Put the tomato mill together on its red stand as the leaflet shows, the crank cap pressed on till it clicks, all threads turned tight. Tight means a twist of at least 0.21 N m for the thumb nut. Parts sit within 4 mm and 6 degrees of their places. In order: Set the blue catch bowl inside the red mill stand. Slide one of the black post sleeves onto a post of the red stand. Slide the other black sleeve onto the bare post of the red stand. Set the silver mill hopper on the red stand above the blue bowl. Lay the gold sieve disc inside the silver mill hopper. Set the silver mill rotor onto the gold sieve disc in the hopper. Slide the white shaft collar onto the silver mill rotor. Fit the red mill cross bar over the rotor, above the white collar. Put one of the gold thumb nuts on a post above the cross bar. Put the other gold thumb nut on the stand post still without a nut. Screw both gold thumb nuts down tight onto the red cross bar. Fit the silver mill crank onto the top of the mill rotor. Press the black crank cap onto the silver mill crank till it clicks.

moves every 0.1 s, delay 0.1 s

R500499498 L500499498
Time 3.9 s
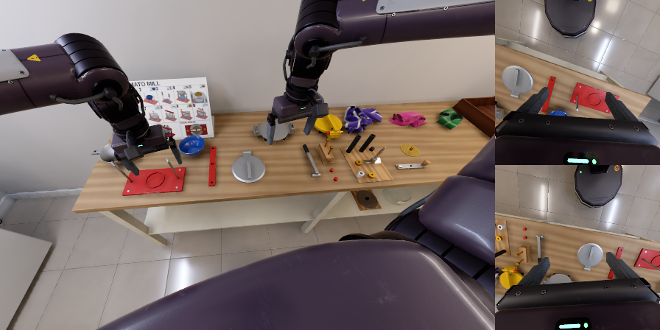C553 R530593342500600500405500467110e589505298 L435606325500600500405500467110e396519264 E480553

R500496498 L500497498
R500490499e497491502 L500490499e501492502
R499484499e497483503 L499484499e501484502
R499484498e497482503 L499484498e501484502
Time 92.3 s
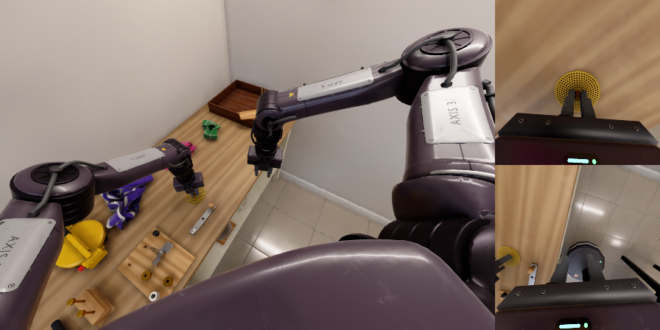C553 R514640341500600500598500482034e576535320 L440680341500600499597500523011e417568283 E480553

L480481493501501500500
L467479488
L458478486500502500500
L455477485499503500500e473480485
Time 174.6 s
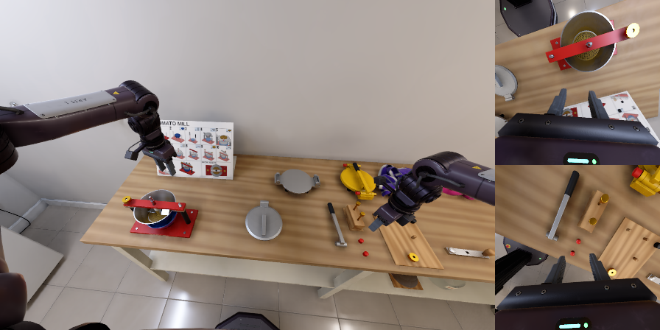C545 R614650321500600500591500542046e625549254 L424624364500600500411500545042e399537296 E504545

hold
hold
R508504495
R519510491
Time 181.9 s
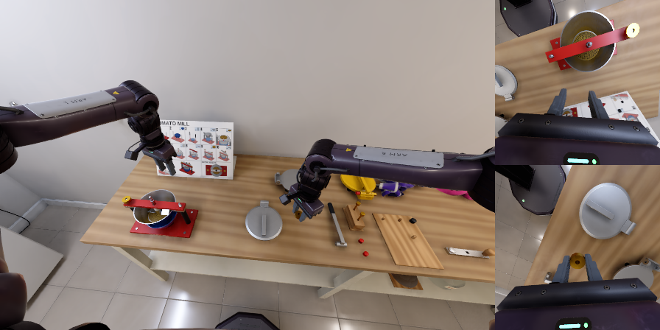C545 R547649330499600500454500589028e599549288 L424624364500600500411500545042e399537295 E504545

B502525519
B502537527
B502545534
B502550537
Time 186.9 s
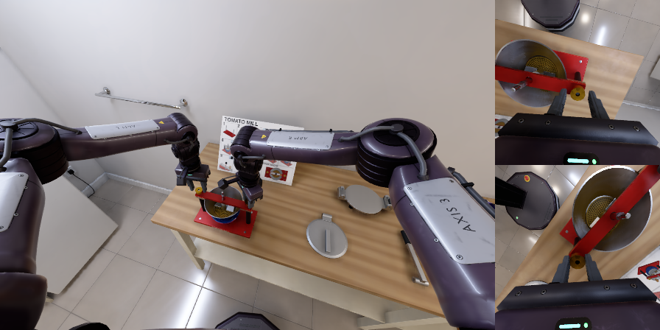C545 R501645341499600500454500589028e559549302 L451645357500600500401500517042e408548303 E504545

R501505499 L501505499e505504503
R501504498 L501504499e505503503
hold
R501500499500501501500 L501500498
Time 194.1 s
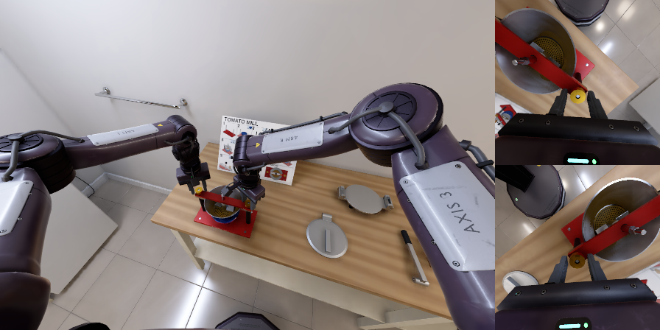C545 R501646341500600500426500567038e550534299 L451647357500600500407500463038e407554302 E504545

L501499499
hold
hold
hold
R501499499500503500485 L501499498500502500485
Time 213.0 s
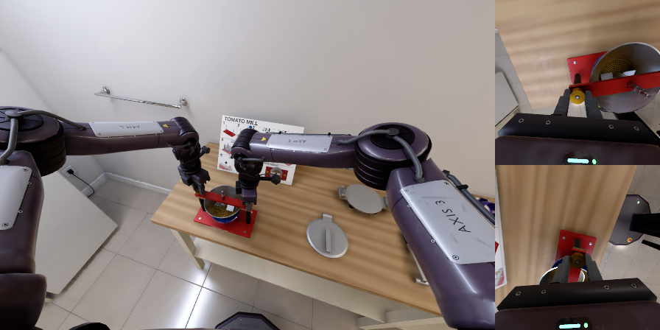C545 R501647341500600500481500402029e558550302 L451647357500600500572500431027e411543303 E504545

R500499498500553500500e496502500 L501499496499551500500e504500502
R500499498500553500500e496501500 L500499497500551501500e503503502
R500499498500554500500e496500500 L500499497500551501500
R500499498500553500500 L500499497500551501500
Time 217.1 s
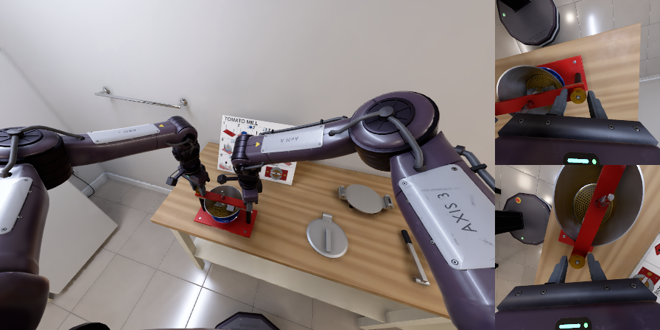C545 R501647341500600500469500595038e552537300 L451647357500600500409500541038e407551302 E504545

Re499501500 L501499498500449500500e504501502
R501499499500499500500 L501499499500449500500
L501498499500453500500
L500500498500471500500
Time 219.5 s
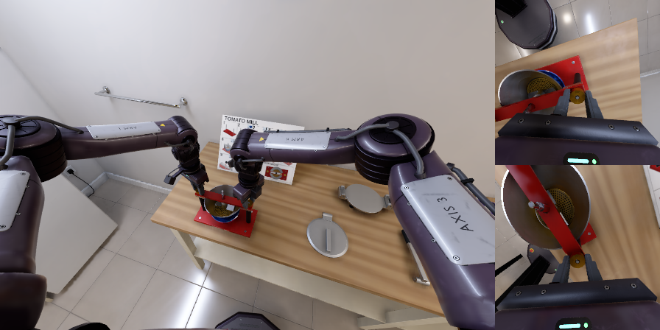C545 R501646342500600500582500558028e558549302 L451646357500600500437500578028e410545303 E504545

R502501499500554500500e498505501 L502499498500551500500
R502501499500554500500e496502500 L502499498500551500500e507495503
R502501499500554500500e497503500 L502499497500551500500e503503502
R502501499500553500500e497504500 L502499497500551500504
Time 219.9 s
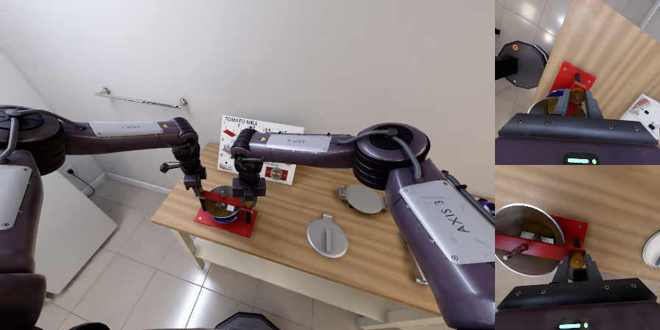C545 R501647342500600500598500479028e558550302 L451647357500600500510500600028e411543303 E504545

R502501499500554500500e496500500 L502499497500552500500e503503502
R502501499500554499500e496500501 L502499497500552500500
R502500499500554499500e496503500 L502499497500551500500e502505502
R502500498500554500500e498504500 L502499497500551500500
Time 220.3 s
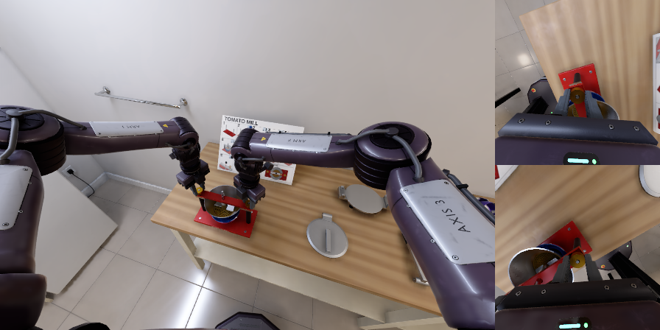C545 R501647341500600500552499414028e558550302 L451647357500600500577500564027e411543303 E504545

R502500498500550500500e497503500 L501499497500551500500e503503502
R502500498500531500500 L501499497500551500500
R501500498500512500490 L501499497500551500500e504502502
R501500498500503500490 L501499497500551500500e503504502
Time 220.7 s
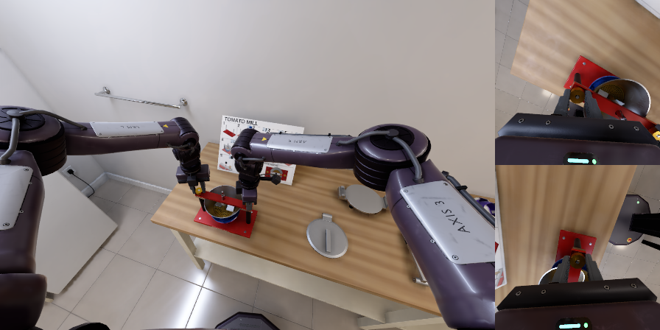C545 R501647341500600499498499400029e559551302 L451647357500600500600500491027e411543303 E504545

R501500498500501500490 L501499497500548500500e503504502
L501499497500530500500
L501499498500511500500
hold
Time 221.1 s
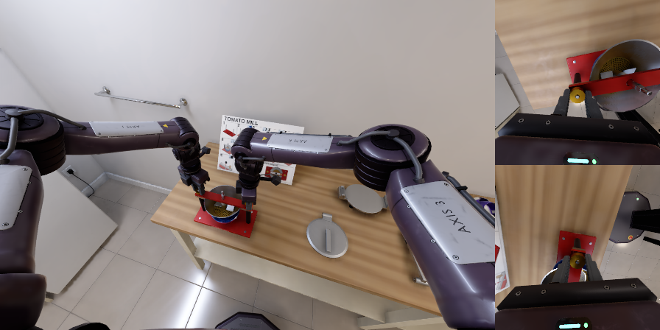C545 R501646341500600499496499400029e559551302 L451647357500600500581500441028e411543303 E504545

hold
hold
hold
R501500498500511500500e495495500 L502499498500509500500
R501500498500521500500 L502499498500516500500
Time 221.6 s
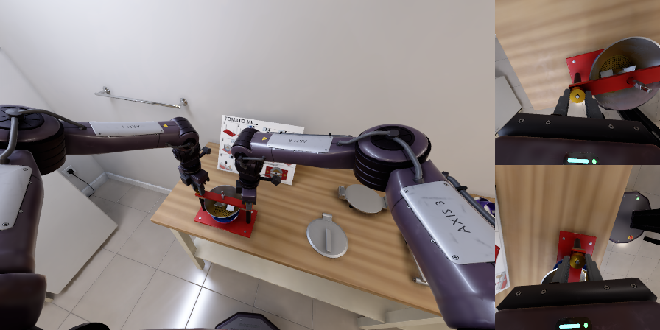C545 R501647341500600500490500400029e558550302 L451647357500600500578500437028e411542303 E504545

R501500498500525500500 L502499498500518500500e503503502
R501500499500526500500 L502499498500518500492
R502500498500526500500e495500500 L502499498500518500500e503504502
R502500498500523500504 L502499498500517500500
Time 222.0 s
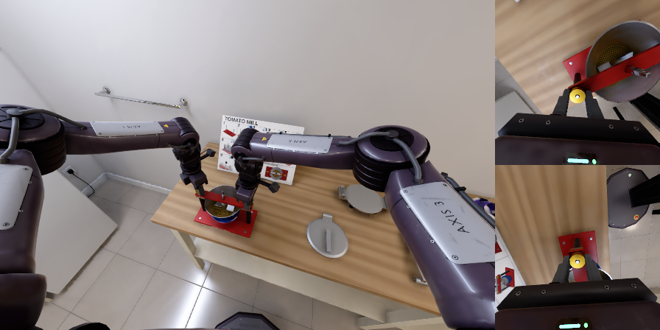C545 R501647341500600500454500411027e559551302 L451647357500600500559500420030e411543303 E504545

R502500498500515500500 L501499498500511500500
R502500498500507500500
hold
L501499498500501500500
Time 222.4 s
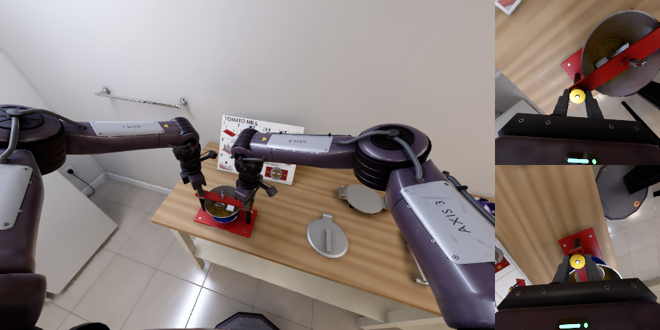C545 R501647341500600500444500417028e559551302 L451647357500600500552500414029e411543303 E504545

hold
hold
R501500499500504500500
R501500499500508500500
R501500499500519500500e495500500
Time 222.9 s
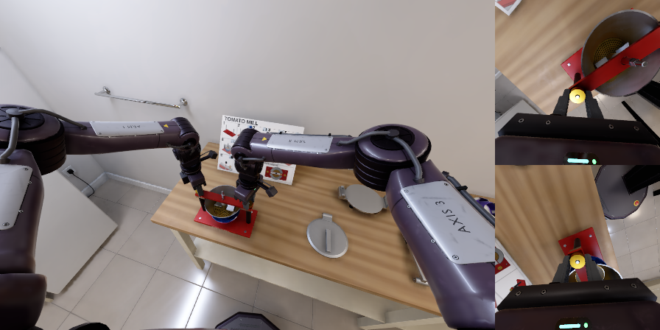C545 R501647341500600500441500419028e559551302 L451647357500600500551500414029e411543303 E504545

R501500499500531500500e497498501
R501499499500540500490e496500500
R501499499500541500500e496500500
R501499499500527500500
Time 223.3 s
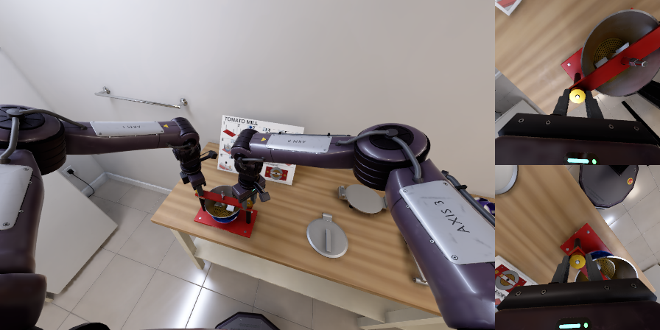C545 R501647341500600499411500455029e558550302 L451647357500600500551500414029e411543303 E504545

hold
hold
R502499498500500501494
hold
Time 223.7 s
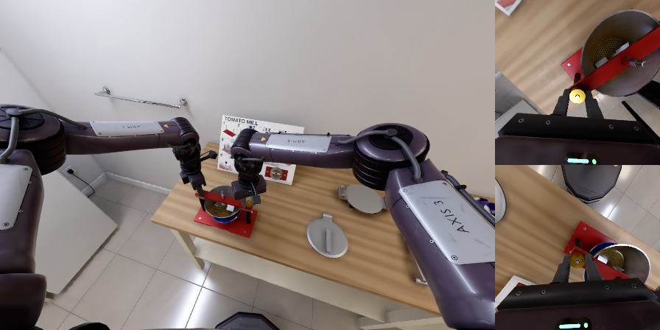C545 R501647341500600499405500470027e559551302 L451647357500600500551500414029e411542303 E504545

R502499498500499500500
hold
hold
R501499498500499500517 L502499498500500500515
hold
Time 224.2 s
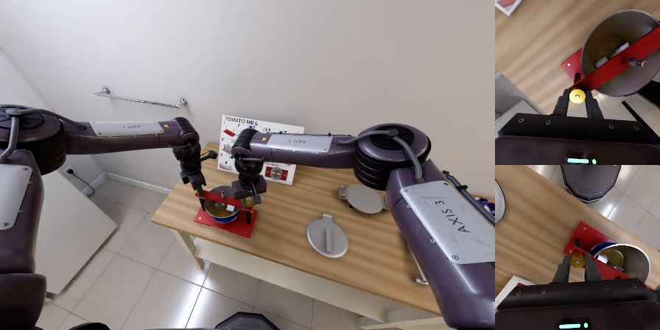C545 R501647341500600499405500470034e559551302 L451647357500600500551500414029e411542303 E504545

R501499498
hold
hold
hold
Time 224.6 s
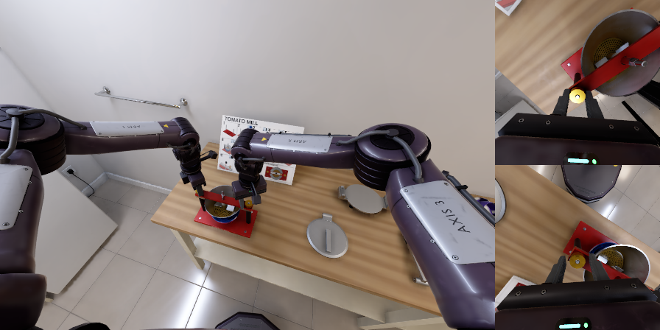C545 R501647341500600499405500469044e559551302 L451647357500600500551500414043e411543303 E504545

hold
hold
R501493499 L500493499
R501482498 L501483499
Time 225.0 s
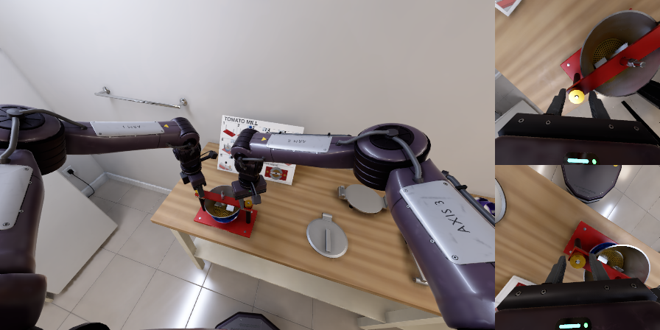C545 R501647341500600499405500469044e559550302 L451647357500600500551500414044e411542303 E504545

R508476497500498500500 L505476499500493500500
R521478495501493500500e516480497 L511475499500480500500
R537486493500488500500e528477494 L517478499500470500500
R549496491500485500500e538483491 L522481500500465500500
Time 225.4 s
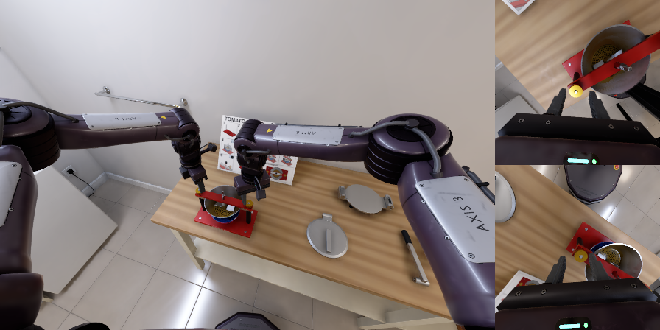C545 R507638340500600500407500462044e568542300 L454637357500600500567500426044e412539303 E504545

R554503491500483500500e541491489 L524485501500463501500
R554505491500482500500e540499488 L523490501500462501500e519501508
R552505491500482500500 L520494501500462500500e518499507
R552504490500482500500 L517496500500462500500e516501506
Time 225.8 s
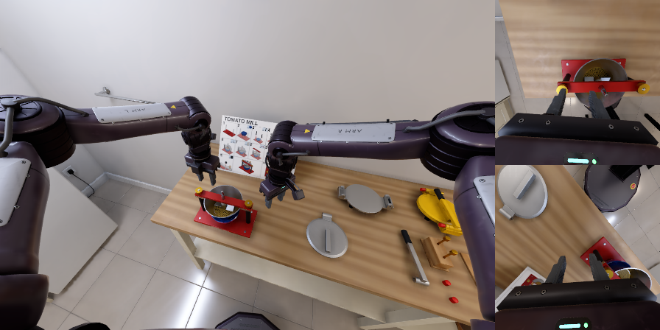C545 R529639337500600500420500440044e586539294 L463632358500600500597500474044e417539305 E504545

R552504490500482500500 L516497499500462500500e516498505
R553504490500481499500 L515498499500462500500e517501506
R554504490500481499500 L516498501500462500500e517499505
R554505490499481500500e530503477 L518500500500462500500e518501505
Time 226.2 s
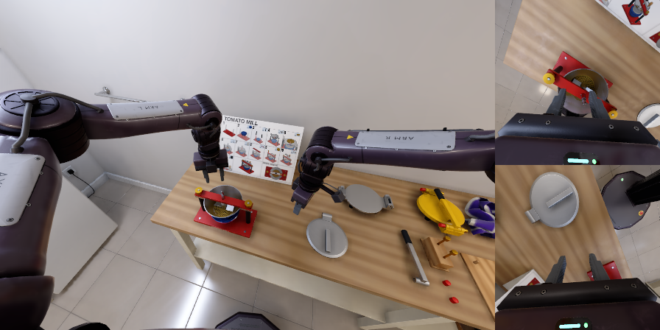C545 R553641333500600500441500420044e601537284 L470631359500600499595500531044e423538307 E504545

R552504491500482500500e530511476 L518499501501462500500e518502505
R549504492500484500500e526512477 L518501500500462500500e518504505
R539503492500486499500 L517501500500462500500e519505505
R527502494500490499500 L515502500500462500500e518504504
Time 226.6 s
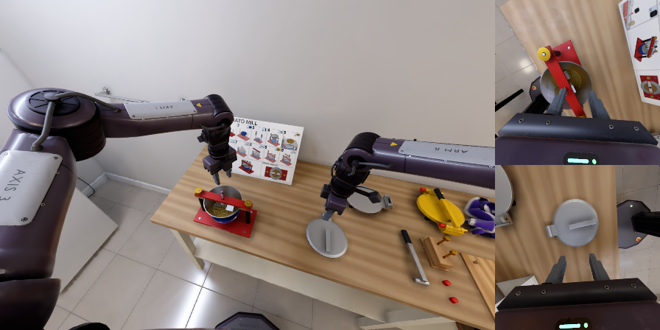C545 R575643329499600499463499407044e613540273 L478631360500600499562500578044e429539309 E504545

R514500497500494500500e505506495 L514504500500462500500e517507504
R505499499 L514506500500462500500e518508504
L516508501500462500500e521509504
L520512501501462500500e523513504
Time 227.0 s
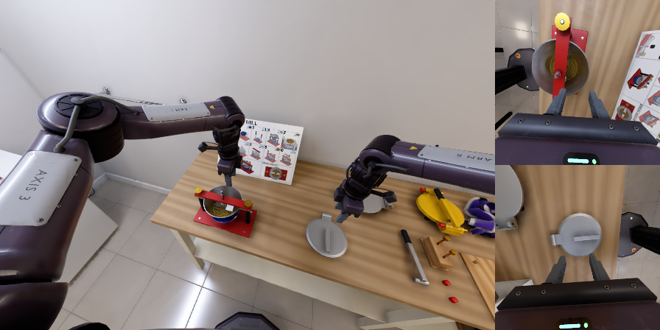C545 R581644328499600499470499404044e615542271 L486634360500600499509501600044e436542311 E504545

L521516500501464500500
L518517500500466500500
L513515500500472500500
L509512499500481499500
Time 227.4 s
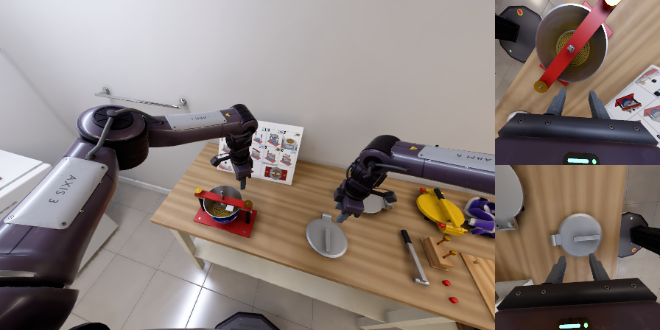C545 R581644328499600499470499405044e614542270 L494641361500600500457500590044e444550312 E504545

L504507499500489499500
hold
L499499498501499500500
hold
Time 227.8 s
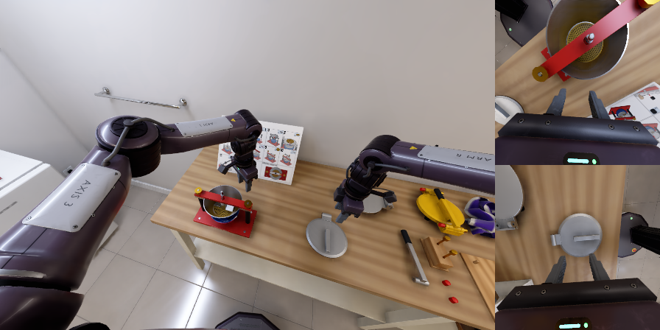C545 R581644328500600499470499405044e615542270 L496644361500600500445501583044e445552312 E504545

hold
hold
L498499499
R497499499 L496500499
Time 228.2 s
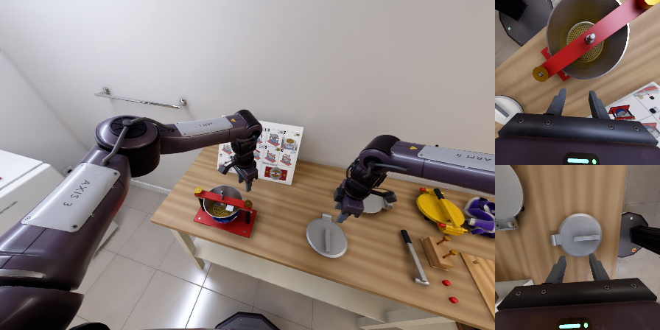C545 R581644328499600499470499405044e615542271 L497643361500600500444500583044e445552312 E504545

L496500499
hold
hold
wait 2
B501497497
